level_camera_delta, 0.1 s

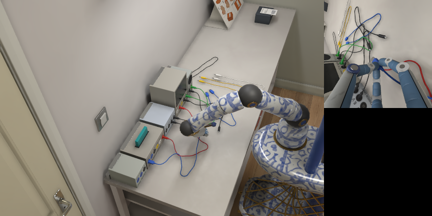R 107 1383 1202, 33 72 61, -34 69 -64, 7, tips 0 -5 143, 13 3 146, -15 4 146. Base. Camera 2287, -6 71 70, 100 8 0

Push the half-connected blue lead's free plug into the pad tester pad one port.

R476482472501481499493t500501499i486497494m513497494 B500500500
